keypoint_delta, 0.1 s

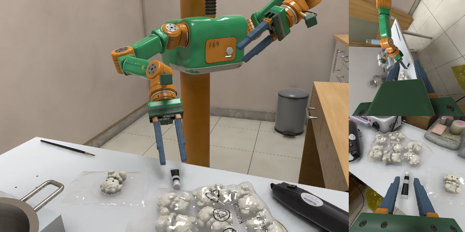R -17 291 488, 12 67 -74, -99 5 -12, 34. L 185 104 714, -79 57 -22, 45 79 42, 35. Camera 1039, -2 37 93, 100 5 0

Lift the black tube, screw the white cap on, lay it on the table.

R498464516501501500501501500 L500500501501500499501500499
